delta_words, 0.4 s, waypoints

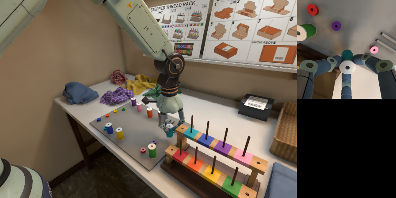R 56 367 457, 0 100 0, 69 0 72, 22, tips 0 -18 146, 19 11 147, -15 8 146. Base. Camera 1228, -4 46 89, 100 8 0

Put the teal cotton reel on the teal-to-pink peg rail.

R right 9 up 90 near 15 tipaway 0 close 15t500508496i489493494m511494494
